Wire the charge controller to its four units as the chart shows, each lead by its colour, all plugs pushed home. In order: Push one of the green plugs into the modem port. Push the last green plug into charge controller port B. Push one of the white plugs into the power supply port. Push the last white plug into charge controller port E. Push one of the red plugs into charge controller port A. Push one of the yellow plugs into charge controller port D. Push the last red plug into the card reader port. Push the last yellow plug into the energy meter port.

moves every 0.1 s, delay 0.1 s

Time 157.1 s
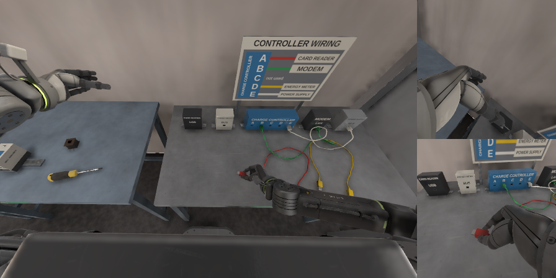C555 R535645307440578520545512589004t513527604i513551606m505538553r491536547l482535543e617588247 L427558336566545561572489431080t513510603i518411604m503411605r489410602l476412586e371569241

Re490523465
Re486525463
Re483527461
Re478528459
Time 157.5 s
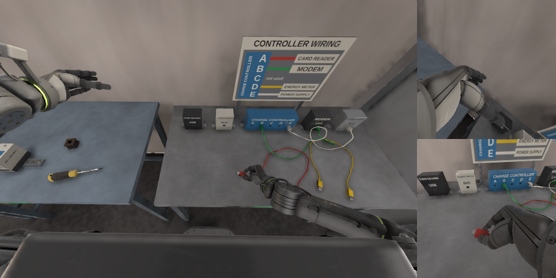C555 R535645307440578520545512589004t513527604i513551606m505538553r491536547l482535543e613596236 L427558337566545561572489431080t513510603i518411604m503411605r489410602l476412586e371569241

Re473529458
Rt501524490i505474487e467530457
Re461530456
R503500503501503500500e461527464
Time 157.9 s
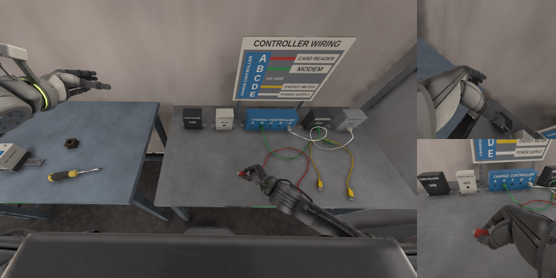C555 R535645307440578520545512589004t513527604i513551606m505538553r491536547l482535543e604605223 L427558337566545561572489431080t513510603i518411604m503411605r489410602l476412586e371569242

R507500509501507500500e466523477
R512500517501513500500e471520491
R516501525500519500500
R519502532500523499500
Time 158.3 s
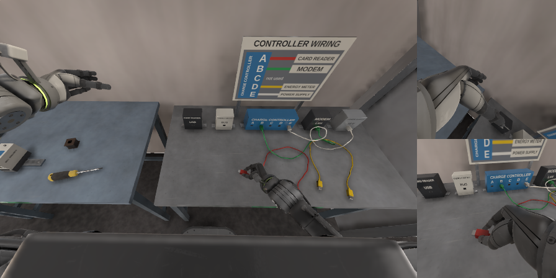C555 R538645311442577525552511585004t512527604i513550606m505538553r491536547l482535543e594612218 L427558337566545561572489431080t513510603i518411604m503411605r489410602l476412586e371569242

R520502535500525499500
R521503536500525499500
R521503536500526500500
R521503537501526500500e463519526
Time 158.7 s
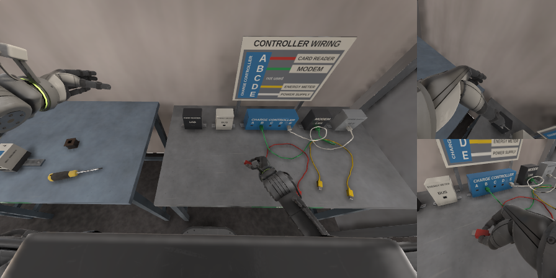C555 R545646322451578539573511568004t512527604i513550606m505538553r491536547l482535543e582620222 L427558337565545561572489431080t513510603i518411604m503411605r489410602l476412586e371569242

R520503537501526500500e463516530
R519503538501526499500e463514534
R517504539500526499500e462512538
R515504540500526499500e462509542
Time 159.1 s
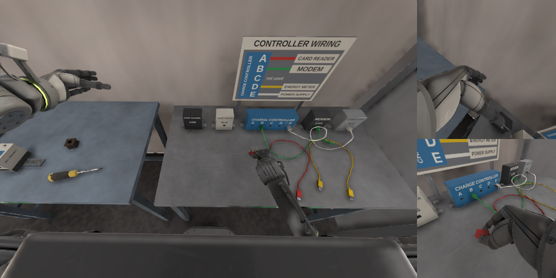C555 R552648335465578552589511544004t512527604i513550606m505538553r491536547l482535543e570625232 L427558337565545561572489431080t513510603i518411604m503411605r489410602l476412586e371569242

R513505541500526500500t504524490e463505545
R511505541501526500500e463501548
R509506542501526500500e464496551
R506506543501526499500e465491555
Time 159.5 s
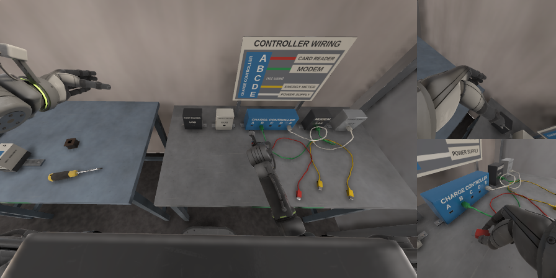C555 R556650348481578560598511517004t512527604i513550606m505538553r491536547l482535543e558626247 L427558336565545561572489431080t513510603i518411604m503411605r489410602l476412586e371569241

R503506543500526499500
R501505541500524499500e473481557
R500505536500521500500e481479553
R500503529501515500500e490480543
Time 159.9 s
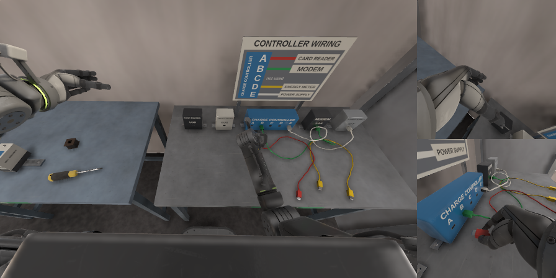C555 R558653362498578563599511489004t512527604i513550606m505538553r491536547l482535543e549621265 L427558336565545561572489431080t513510603i518411604m503411605r489410602l476412586e372569241

R500502522501509500500e497483532
R501501514e501488521
hold
R502500503
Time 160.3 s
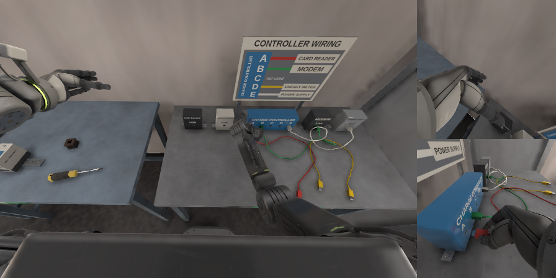C555 R558654369505578563597511479004t512527604i513550606m505538553r491536547l482535543e549616273 L427558336565545561572489431080t513510603i518411604m503411605r489410602l476412586e372569241

hold
hold
R501499499
hold
hold
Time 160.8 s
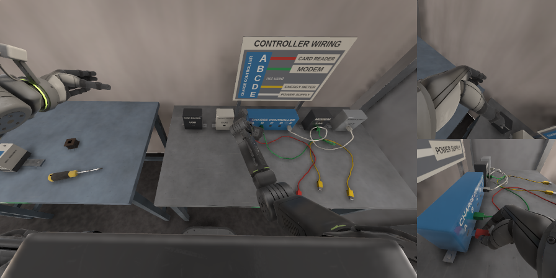C555 R558654370505578563597511479004t512527604i513550606m505538553r491536547l482535543e549616274 L427558336566545561572489431080t513510603i518411604m503411605r489410602l476412586e372569241

R502500503499496498500
R502500507499494497500
R502500507499494497500
R501500505
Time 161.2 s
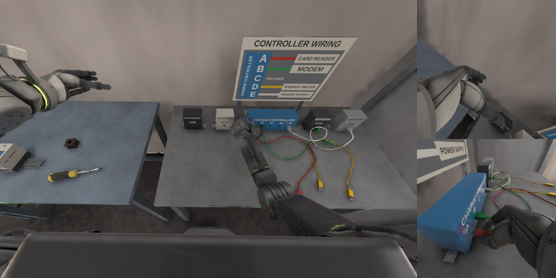C555 R558654372504578562598508483004t512527604i513550606m505538553r491536547l482535543e550616274 L427558336566545561572489431080t513510603i518411604m503411605r489410602l476412586e372569241

R501499503t505524490
R501499502
R500499502
R499500502
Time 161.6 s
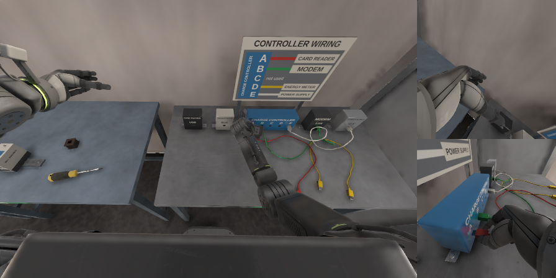C555 R558654373504578562599507485004t513527604i513550606m505538553r491536547l482535543e550615275 L427558336566545561572489431080t513510603i518411604m503411605r489410602l476412586e372569241

R499500502
R499500503500501501500
R499500503500502502500
R500500504500503503500
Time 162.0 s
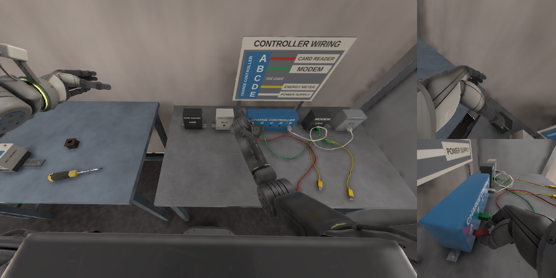C555 R558654373504578562598508484004t513527604i513550606m505538553r491536547l482535543e549614277 L427558336566545561572489431080t513510603i518411604m503411605r489410602l476412586e371569242

R500500504
R501500505501502502500
hold
R500500504
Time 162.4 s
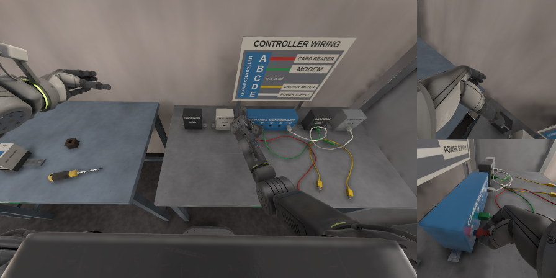C555 R558654374504578562598510481004t511527604i513551606m505538553r491536547l482535543e548614278 L427558337566545561572489431080t513510603i518411604m503411605r489410602l476412586e371569242

hold
hold
R500499504t507530486i507468482
R500499505t508532484i508467480
R500499506
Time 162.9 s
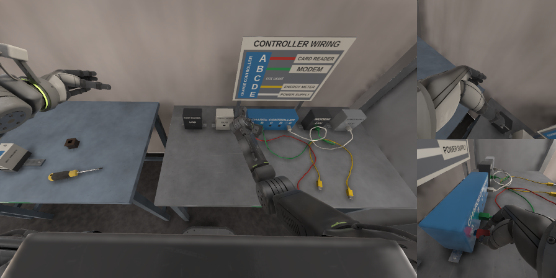C555 R558654375504578562598510481004t511528604i513551606m505538553r491536547l482535543e548614278 L427558337566545561572489431080t513510603i518411604m503411605r489410602l476412586e371569242

R499499506
R499501507
R499503507
R499503507
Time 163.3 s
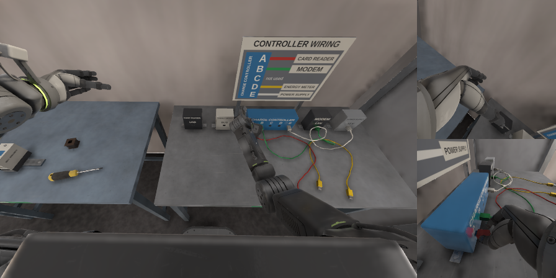C555 R558654375504578562598510481004t510528604i513551606m505538553r491536547l482535543e548613280 L427558337566544561572489431080t513510603i518411604m503411605r489410602l476412586e371569242

R499501508
hold
R499500508e502495507
Rt511531484i508466480e503496507
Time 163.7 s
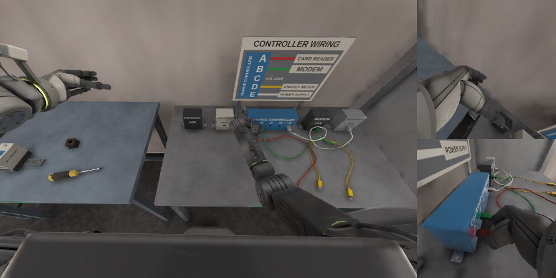C555 R558654376504578562598510481003t509529603i513551606m505538553r491536547l482535543e548612281 L427558337566544561572489431080t513510603i518411604m503411605r489410602l476412586e371569242

Rt507531484
hold
hold
hold
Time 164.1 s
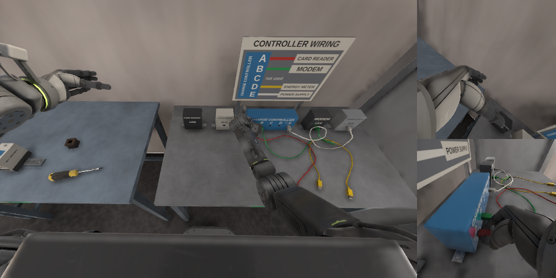C555 R558653377504578562598510480002t507530603i513552606m505538553r491536547l482535543e549612281 L427558337566544561572489431080t513510603i518411604m503411605r489410602l476412586e371569242

hold
hold
R498501502507500500500
R498501502514500500500t511531483i508464478
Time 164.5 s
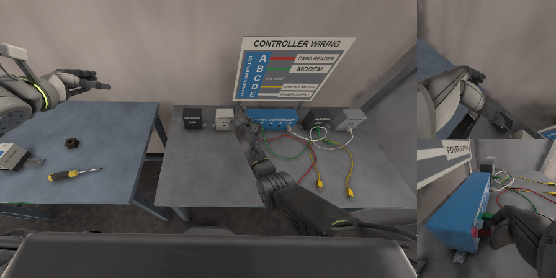C555 R558654377504578562598510480002t507530603i513552606m505538553r491536547l482535543e549612281 L427558337565545561572489431080t513510603i518411604m503411605r489410602l476412586e371569242

R498502502520499500500t511532483
R498502502522499500500i508463478
R498502502523499500500t511531483
R498502503523499501500
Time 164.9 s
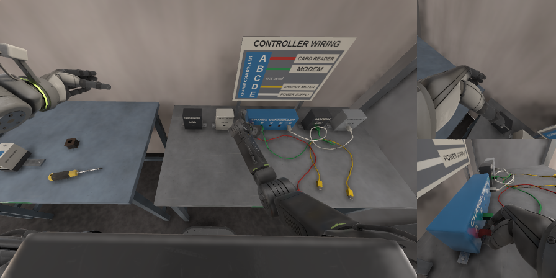C555 R557654377505564576598513483002t507531603i513553606m505538553r491536547l482535543e550616275 L427558337566545561572489431080t513510603i518411604m503411605r489410602l476412586e371569242

R498502503523499501500t510532483i509461477
R498502504522499500500
R498501504516499500500
R498501504510499500500
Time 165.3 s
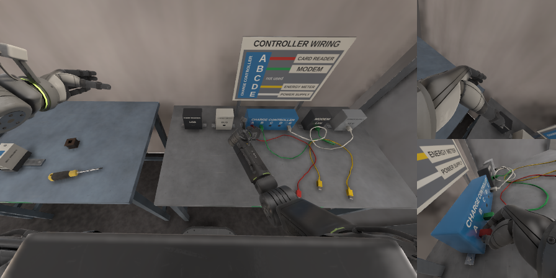C555 R557654377505544589598517486001t506532602i513554606m505538553r491536547l482535543e551618271 L427558337566545561572489431080t513510603i518411604m503411605r489410602l476412586e371569242

hold
hold
hold
hold
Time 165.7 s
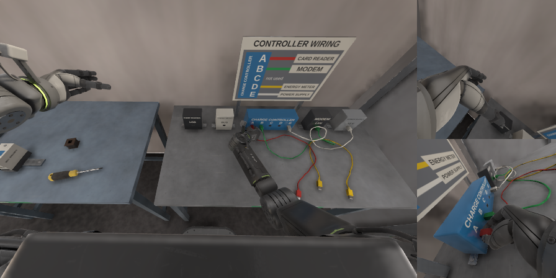C555 R557654377505540592598517487001t506533602i512554606m505538553r491536547l482535543e551618271 L427558337566545561572489431080t513510603i518411604m503411605r489410602l476412586e371569242

R499500505
R499499506
hold
R499499507
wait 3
R499499506t509524489i507465483
R500499504t509518493i506471488l500501500
R500499501t508514495i504474490
R501499499t508512497i504477492
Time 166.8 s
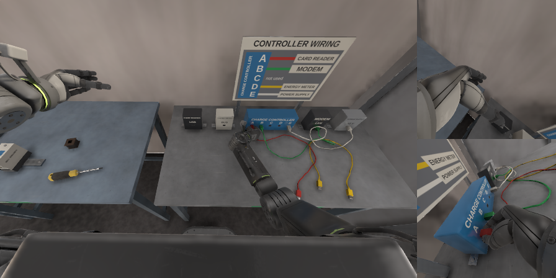C555 R557654377505540592598517487002t506532602i513554606m505538552r491536547l482535543e552619270 L427558337565545561572489431080t513510603i518411604m503411605r489410602l476412586e371569242

R501499498t507510497i503480493
R501498497t507509498i501482494
Rt506508498i501483495
Ri502484495
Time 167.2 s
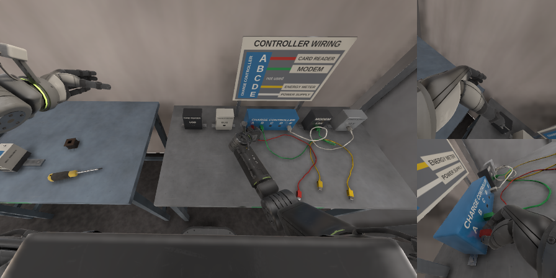C555 R557654375504540592598517488003t507530603i513553607m505537552r491536547l481536543e552619268 L427558336566545561572489431080t513510603i518411604m503411605r489410602l476412586e371569241

Rt506508498i502485495
Rt506508498
Ri502486496
Rt506507498m500500501r500500501
R500497498t505506499i501488497l500499501
R500496498t505499500i501495498m500500503r500500503l501498502
R500492495t504492501i500504499m500499507r500498507l501499504
R500487490t503489501i500507499m500499505r500499505l500499504
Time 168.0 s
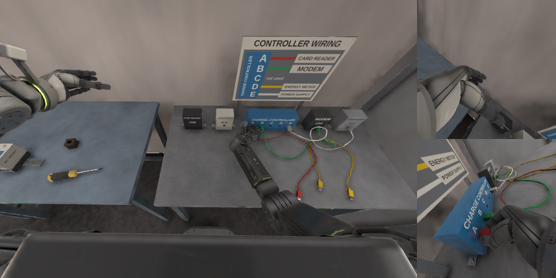C555 R557653375504539592598517488005t511528604i513554607m505537554r491536548l482534544e552619267 L427558336566545561572489431080t513510603i518411604m503411605r489410602l476412586e371569241

R500481480i500507499l500499504e509508481
R501476469t500494500m500500502r500500502
R501472460i500501500
R501471455m500500504r500500502l500500502
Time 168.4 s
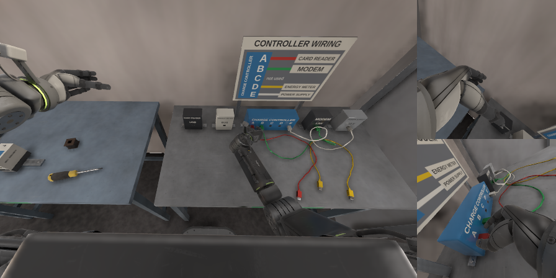C555 R557647369504539592598517488018t512518605i513561605m505536559r492534553l482533548e556623259 L427558336566545561572489431080t513510603i518411604m503411605r489410602l476412586e372569241

R501473455
R500477460m500500502r500500501l501500501
R501483470
hold
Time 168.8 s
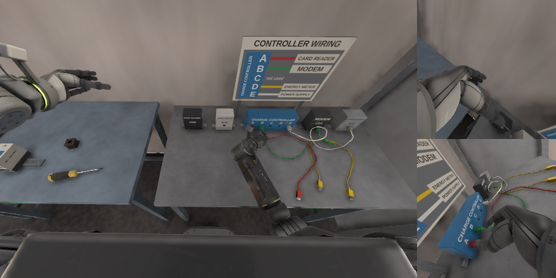C555 R557639355504539592598518488018t512518605i513561606m505536562r492534555l482533550e558626247 L427558336566545561572489431080t513510603i518411604m503411605r489410602l476412586e371569241

hold
R501499497
hold
hold
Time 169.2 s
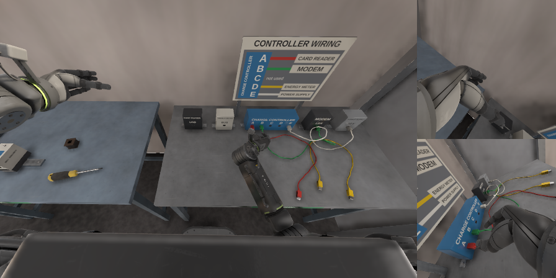C555 R557637353504539592598517488018t512518605i513561606m505536562r492534555l482533550e558626246 L427558336566545561572489431080t513510603i518411604m503411605r489410602l476412586e371569241

hold
B501495500
B502486500
B503475500
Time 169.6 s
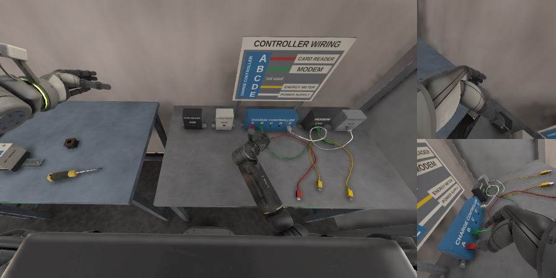C555 R558637353504539592598517488018t512518605i513561606m505536562r492534555l482533550e560626246 L428558337566544561572489431080t513510603i518411604m503411605r489410602l476412586e373569242

B504465500
B506457501
B507449501
B507443500
